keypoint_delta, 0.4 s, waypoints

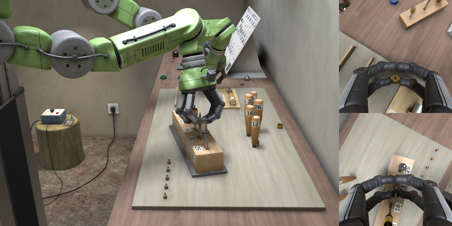R 76 418 941, 14 95 -28, -89 0 -45, 0, tips 18 -9 130, 18 4 130, -18 15 131, -18 -14 130. L 142 499 1536, -18 91 36, 89 0 45, 0, tips 18 8 130, 18 -5 130, -18 -14 131, -18 14 130. Base. Camera 535, -1 38 93, 100 3 0

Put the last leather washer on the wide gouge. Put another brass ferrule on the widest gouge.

R500506500500500500500500500t500501500i500498498m500497499r500503499 L500500500500500499500500499t500498499i500503499m500503499r500497499 B499500500
